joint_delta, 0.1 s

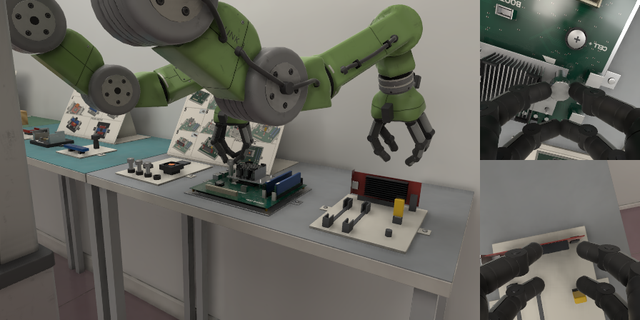R joints 18 -14 59 68 150 105 -130, 569 -336 1020, 42 -7 -90, -17 -99 0, 30, tips 18 -23 147, 18 23 147, -18 23 147, -18 -23 147. L joints -18 8 28 73 128 134 75, 529 67 957, 7 2 -100, -30 95 0, 13, tips 19 14 146, 18 -15 145, -18 -5 142, -18 6 142. Torso joints 838. Base. Camera -232 -488 1192, 79 56 -25, 58 -82 1

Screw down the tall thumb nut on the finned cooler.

R500500500500500500500501t500499500i500501500m500500500r500500500 L501485530480538477222487t499483493i500522490m500512494r500487494 B500500500
